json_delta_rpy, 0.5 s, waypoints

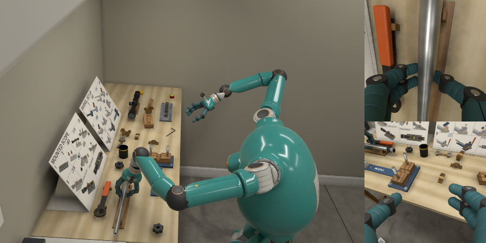R 451 -329 201, 67 47 -58, 58 -82 -1, 72, tips 0 -45 145, 12 44 146, -12 44 146. L 626 220 44, 31 7 -95, -92 -24 -32, 17, tips 0 18 145, 12 -16 146, -12 -15 146. Base. Camera 121 1409 1186, 19 -85 -50, -96 -25 7

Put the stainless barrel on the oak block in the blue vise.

{"right": {"position": {"x": -0.9, "y": 0.0, "z": -0.3}, "rotation": {"roll": -0.1, "pitch": -0.3, "yaw": -0.4}, "thumb": {"thumb_x": 0.0, "thumb_y": 0.2, "thumb_z": 0.0}, "index": {"index_x": 0.0, "index_y": -0.2, "index_z": 0.0}, "middle": {"middle_x": 0.0, "middle_y": -0.2, "middle_z": 0.0}}, "left": {"position": {"x": -1.2, "y": -0.4, "z": 27.6}, "rotation": {"roll": 0.0, "pitch": -0.3, "yaw": 0.0}, "grip": 0.01, "thumb": {"thumb_x": 0.0, "thumb_y": -22.0, "thumb_z": -11.0}, "index": {"index_x": 0.0, "index_y": 17.3, "index_z": -7.1}, "middle": {"middle_x": 0.0, "middle_y": 15.7, "middle_z": -7.2}}, "base": {"forward": -0.2, "left": -0.7, "turn_left": 0.0}}
